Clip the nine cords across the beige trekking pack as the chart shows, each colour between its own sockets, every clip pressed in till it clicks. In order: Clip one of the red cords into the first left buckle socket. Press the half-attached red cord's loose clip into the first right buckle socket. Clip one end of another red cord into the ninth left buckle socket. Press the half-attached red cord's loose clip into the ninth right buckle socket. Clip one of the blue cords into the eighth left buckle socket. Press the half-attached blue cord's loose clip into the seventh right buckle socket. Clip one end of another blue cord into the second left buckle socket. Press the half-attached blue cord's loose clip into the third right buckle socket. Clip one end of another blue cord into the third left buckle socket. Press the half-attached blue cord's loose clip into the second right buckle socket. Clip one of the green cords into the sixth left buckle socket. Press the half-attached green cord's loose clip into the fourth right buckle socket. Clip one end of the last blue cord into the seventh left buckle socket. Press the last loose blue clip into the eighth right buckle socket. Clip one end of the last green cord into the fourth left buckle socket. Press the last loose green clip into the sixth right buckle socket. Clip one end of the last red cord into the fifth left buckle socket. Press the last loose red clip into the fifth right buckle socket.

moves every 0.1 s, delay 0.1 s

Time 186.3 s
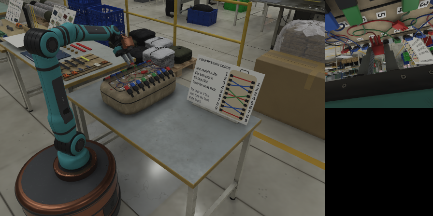C534 R452666618555566449568500573022

R497514510
hold
hold
hold
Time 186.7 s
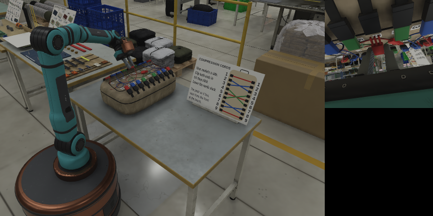C534 R451671622555565449568500573022

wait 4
R500498498
hold
hold
R497500501501501500500
R494502504
R492504506
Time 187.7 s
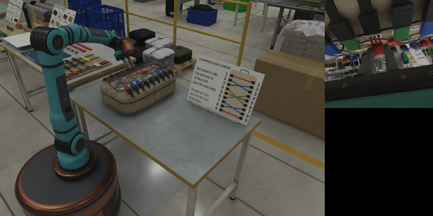C534 R451671622555566449568500573022

R492505507
R492506507
R492506506
R491506507
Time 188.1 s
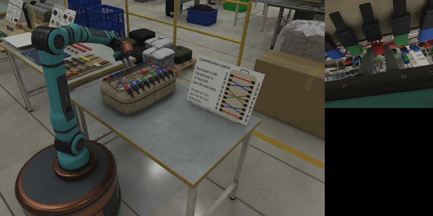C534 R448673625555566449569499573022

R492505506
R494504504
hold
R497501501
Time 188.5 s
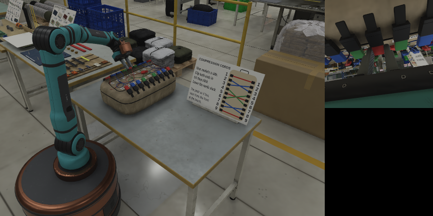C534 R447674626555566448569499573022

hold
hold
R498501501501500501512
hold
R498500500
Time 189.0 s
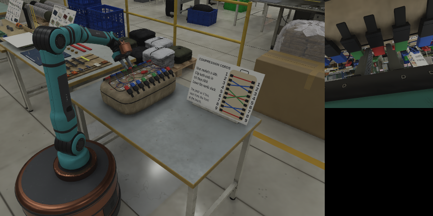C534 R446675627555566449569499573034

hold
R497490501500499501500
R492475506501498502500
R494466508503492508500
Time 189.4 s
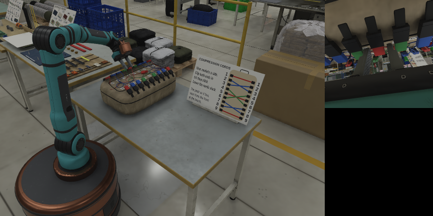C534 R446674627555566449568500573034

R501466504506484519500
R512473498509475527500
R520480492512468531500
R524486490515464530500
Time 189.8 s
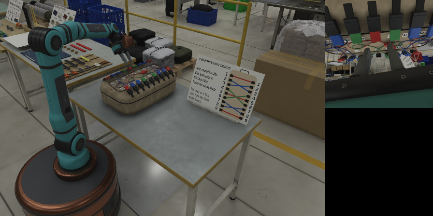C534 R447665629548579462554508584034

R525490490517461527500
R529495488519460523500
R535502484520461520500
R540509481519466515500
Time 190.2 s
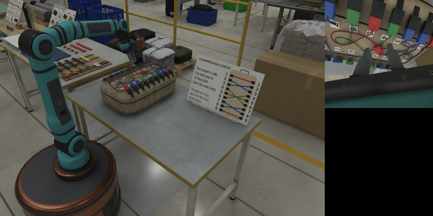C534 R456663625528596496509501600034

R540516479514476510500
R534518482509485505500
R521513487
hold
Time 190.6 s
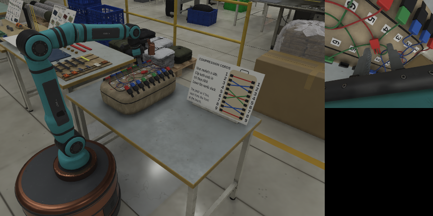C534 R466667620518598513489489599034

hold
hold
hold
hold
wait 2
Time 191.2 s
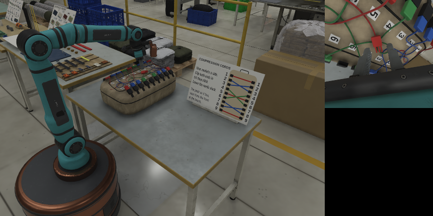C534 R468669619518597514487488598034

hold
R499500500
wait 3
R499508499500500502500
R498517499500501505500
R498525499499501507500
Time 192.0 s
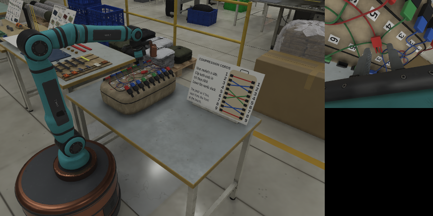C534 R468669619517597514487488598034

R498525499499501508500
R498518499
hold
hold
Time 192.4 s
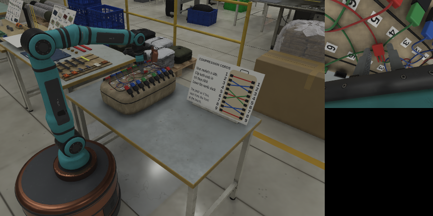C534 R468677619510599513489488599034

hold
hold
hold
R500499500500500500466
hold
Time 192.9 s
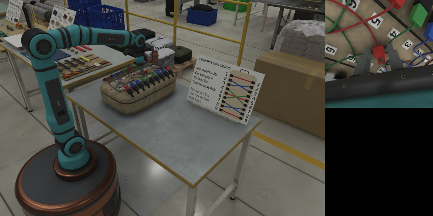C534 R467678619509599513489488599034

hold
R499499499
R500492497501502502500
R500480494503507506500
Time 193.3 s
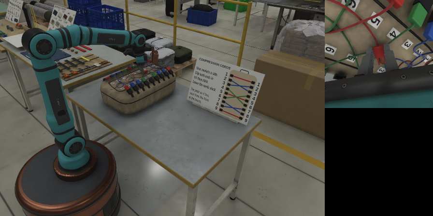C534 R467678619509599513489488599022

R502473489505514512500
R503473484507522518500
R504480479507528524500
R505485477507531528500
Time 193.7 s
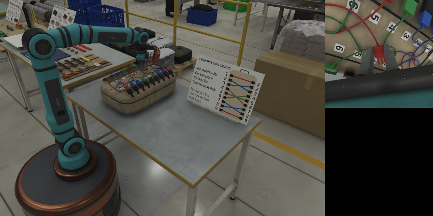C534 R468670615496598518511482598022

R506488476506531530500
R506489476504531531500
R506491476502530531500
R507494475500529531500
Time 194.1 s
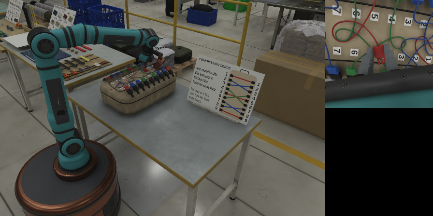C534 R470667609476593528544485588022

R509500476499523527500
R511509479499515519500
R510512485
R506510491
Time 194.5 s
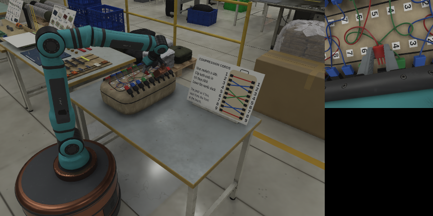C534 R473668602459584535566501575022

R502505495500501501500
R500502498500501500500
R500500499
hold
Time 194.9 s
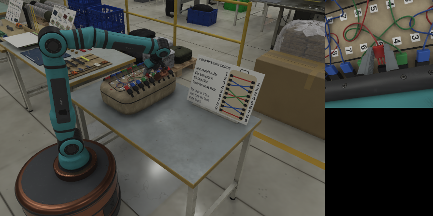C534 R474670600458583536567502574022

hold
R502501496500501499500
R505504494501501498500
R507506492
R507506492
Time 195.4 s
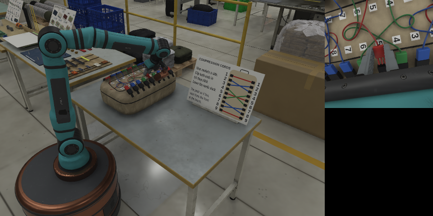C534 R475671600459584536568502573022

R507506492
R508505491
R508505491
R508505492
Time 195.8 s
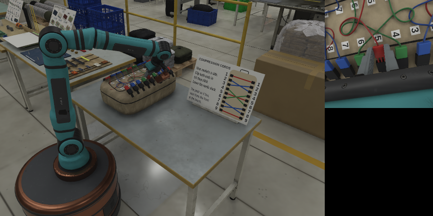C534 R477673598459584537568501573022

R506505493
hold
hold
hold
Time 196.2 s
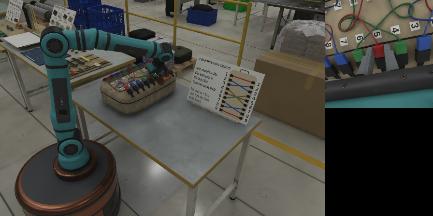C534 R479674596459583538568501573022

hold
R502502497498500499512
hold
hold
hold
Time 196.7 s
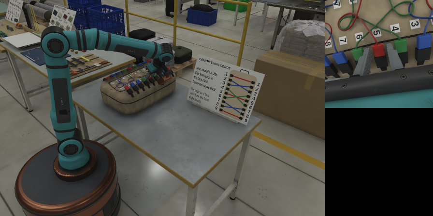C534 R480675596459583537568501573034

R500490499500500499500
R503476498501500500500
R506461504500500499500
R506450518498500497500
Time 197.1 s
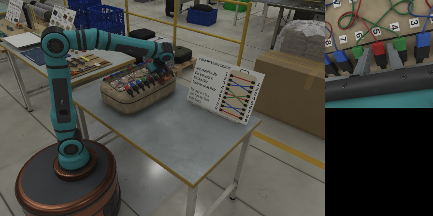C534 R480673595459584537568501573034

R504447535495500494500
R500449550493500492500
R498452559492500491500
R496454563492500491500
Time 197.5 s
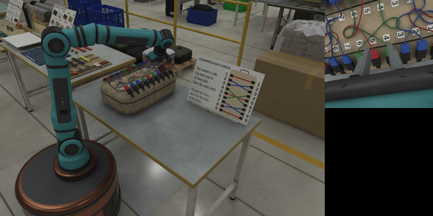C534 R482658603463587533568501573034

R495456565492500491500
R495456565492500491500
R495460560493500492500
R496466550495500493500
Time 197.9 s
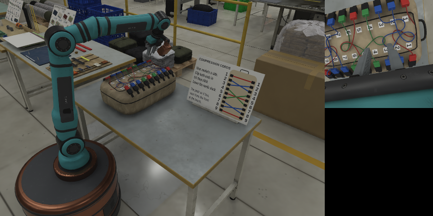C534 R481644623472593525568501573034

R497475536497500495500
hold
R498492509
hold
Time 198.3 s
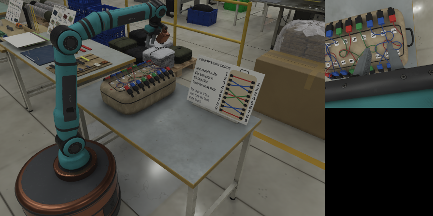C534 R480636636478596520568500573034

hold
hold
hold
hold
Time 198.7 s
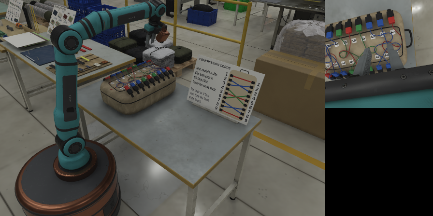C534 R480635637478596520568500573034

hold
hold
hold
hold
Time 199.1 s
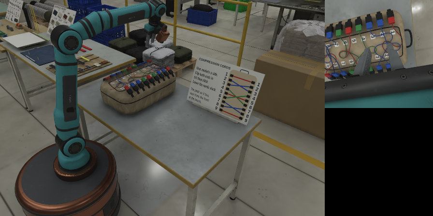C534 R480635637478596520568500573034

hold
hold
hold
hold
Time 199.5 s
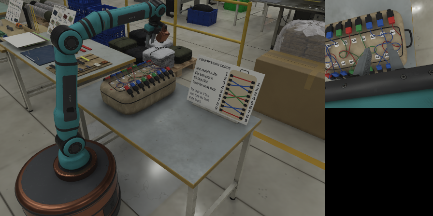C534 R480635637478596520568500573034

done
